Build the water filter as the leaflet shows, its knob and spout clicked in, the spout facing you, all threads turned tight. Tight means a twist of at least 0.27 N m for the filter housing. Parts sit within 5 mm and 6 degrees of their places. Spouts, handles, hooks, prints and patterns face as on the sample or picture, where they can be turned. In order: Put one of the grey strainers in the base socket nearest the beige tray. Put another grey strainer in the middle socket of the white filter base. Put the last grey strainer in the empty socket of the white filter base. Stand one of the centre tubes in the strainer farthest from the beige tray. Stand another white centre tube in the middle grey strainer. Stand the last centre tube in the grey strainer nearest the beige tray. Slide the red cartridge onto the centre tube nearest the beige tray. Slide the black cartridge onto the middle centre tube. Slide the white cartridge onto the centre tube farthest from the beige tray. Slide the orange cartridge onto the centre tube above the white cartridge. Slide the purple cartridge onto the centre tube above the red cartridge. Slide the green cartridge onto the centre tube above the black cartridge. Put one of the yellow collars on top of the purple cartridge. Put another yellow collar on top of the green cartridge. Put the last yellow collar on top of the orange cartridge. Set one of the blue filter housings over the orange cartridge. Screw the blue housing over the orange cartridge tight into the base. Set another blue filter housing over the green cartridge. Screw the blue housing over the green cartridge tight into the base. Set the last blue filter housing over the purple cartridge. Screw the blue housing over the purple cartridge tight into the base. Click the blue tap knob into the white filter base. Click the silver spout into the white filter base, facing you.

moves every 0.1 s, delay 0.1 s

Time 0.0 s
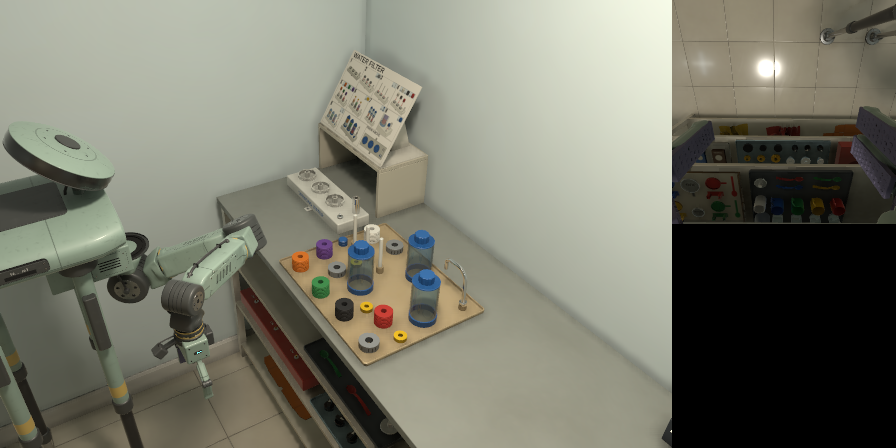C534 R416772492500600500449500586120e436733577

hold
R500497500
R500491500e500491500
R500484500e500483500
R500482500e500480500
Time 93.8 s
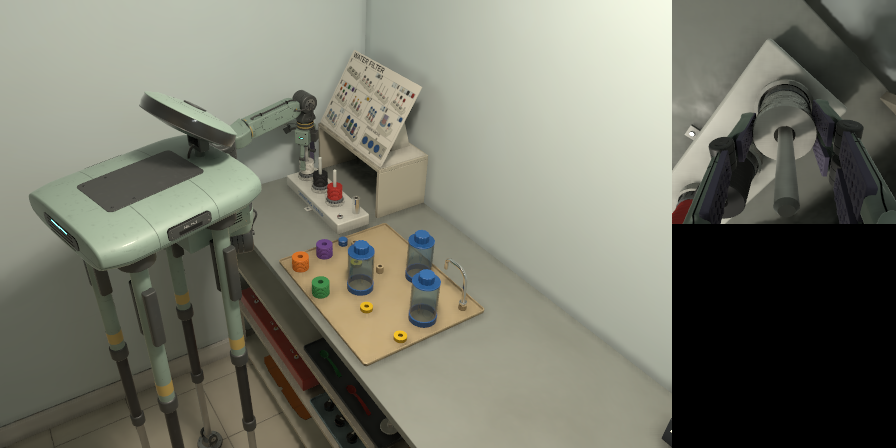C534 R468781761500600500533500594052e401736702

hold
R500501500500500500512
R500502500
R500501500
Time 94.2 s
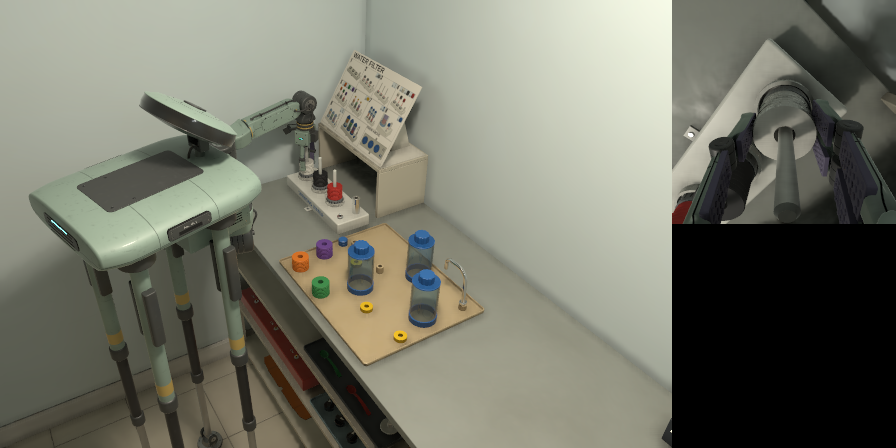C534 R468781761500600500533500594054e401736702

R500498500
R500490500
R500481499
R499467497
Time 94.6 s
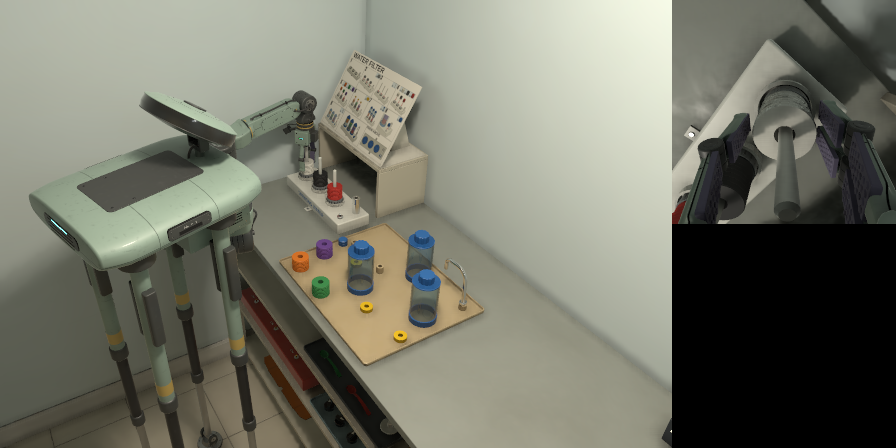C534 R468779761500600500534500594064e402735702

R498455494e507477493
R497447490e506472490
R495448487500500500503e503474489
R491464480e491482489
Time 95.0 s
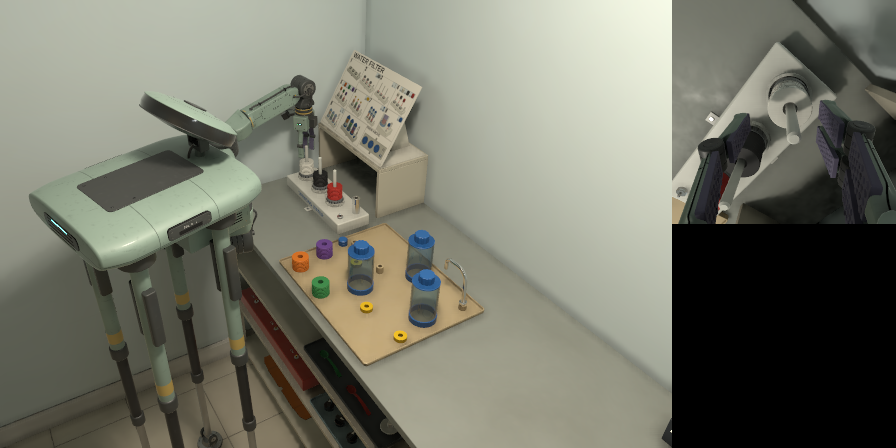C534 R467760758500600500533500594064e404725699

R488482472e476489488
R483502462e461496487
R481514455e454501485
R479521451e452505483
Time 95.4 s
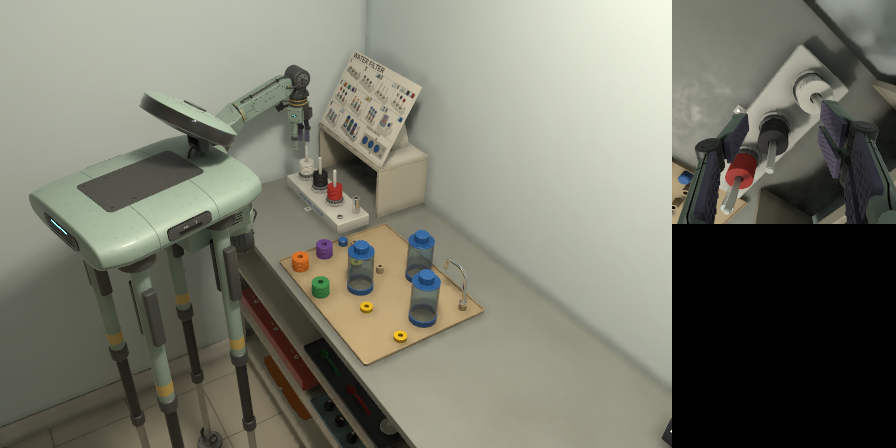C534 R461754745500600501534499594067e390722693

R479522450e455507482
R480523451e458508481
R480524450e461508480
R480523451e463509479
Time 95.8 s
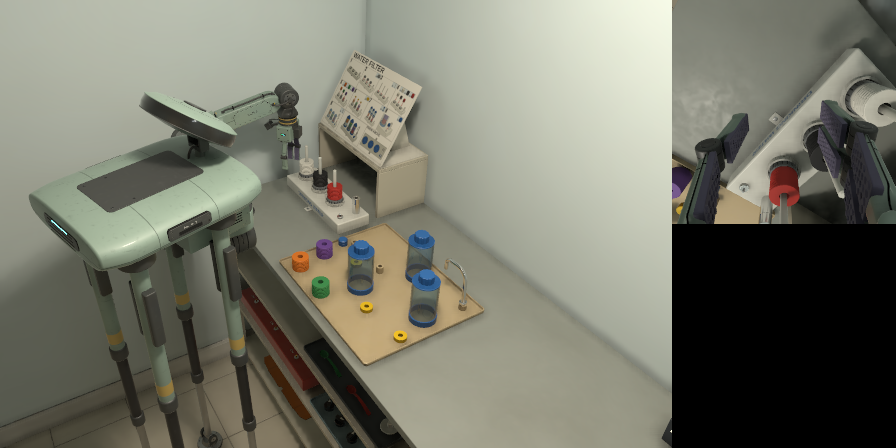C534 R453763725500600501533499594067e372724685

R480523451e466509478
R479524450e467511477
R480523450e469512477
R480522452e471512476
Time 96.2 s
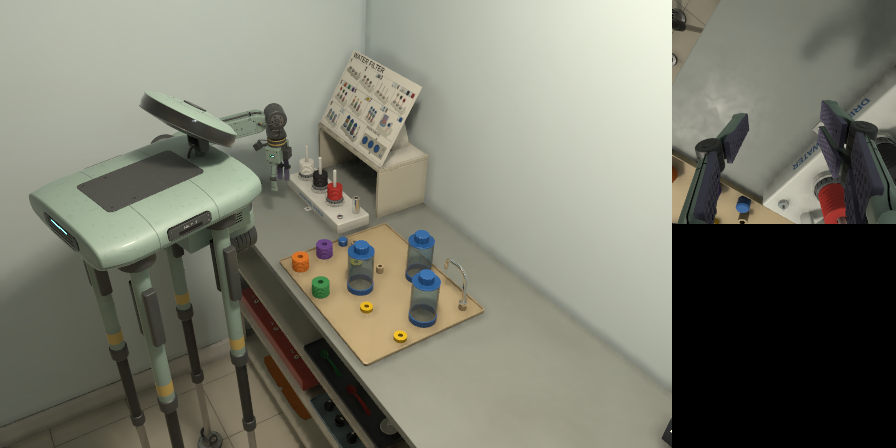C534 R445772705500600501533499594067e359728675

R481522454e474512476
R486517465e480509481
R491511477e488507488
R496506488
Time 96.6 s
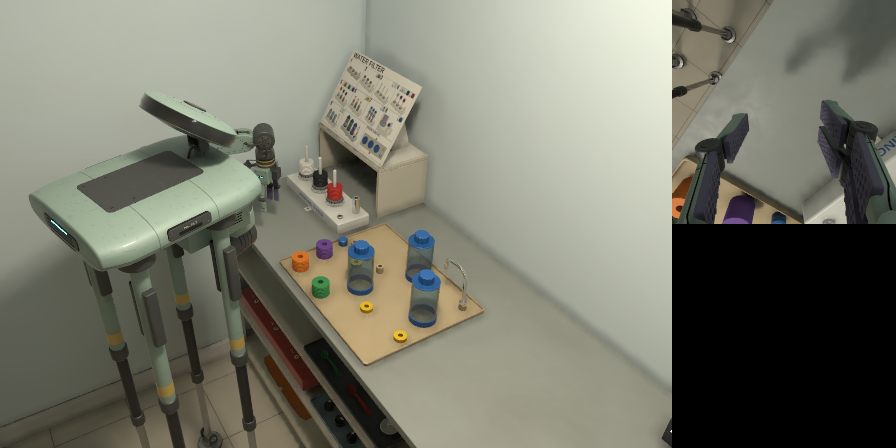C534 R438780688500600501533499594067e350732667

hold
hold
hold
B499499500
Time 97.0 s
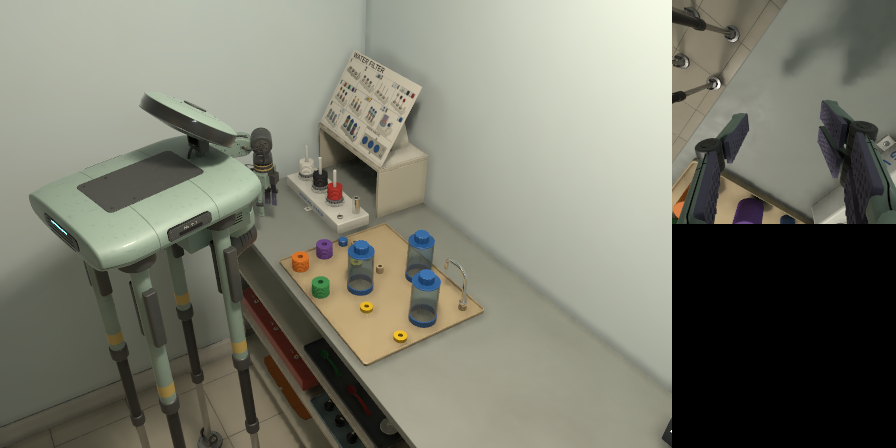C534 R437781686500600500533500594067e350732667

B498495500
B497488500
B495481500
B494475500
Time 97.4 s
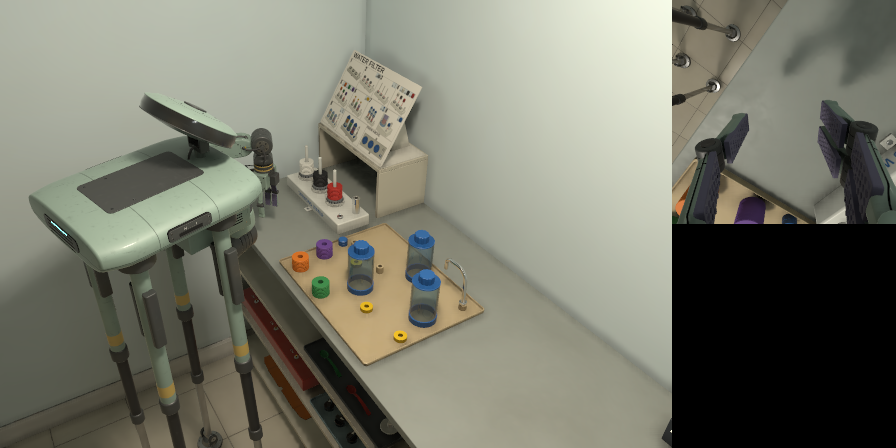C534 R439781684500600500533500594067e352733663

B492470500
B491466500
B490462500
B490459501
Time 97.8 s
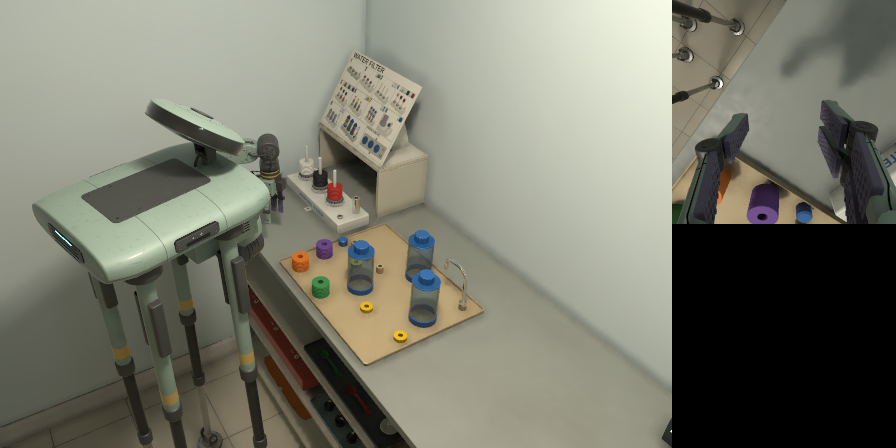C534 R445781672500600500533500594067e359733651

B489457501
B489457500
B489457500
B489458500
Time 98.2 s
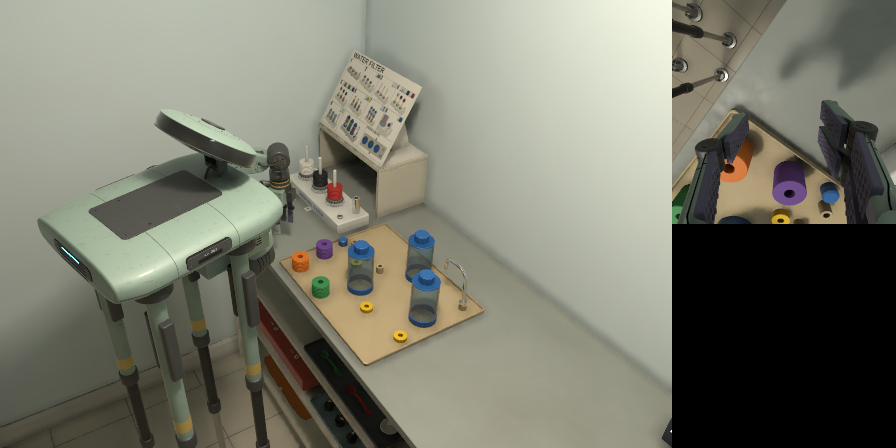C534 R455781657500600500533500594067e369732635

B490461501
B491464500
B492468500
B493473500
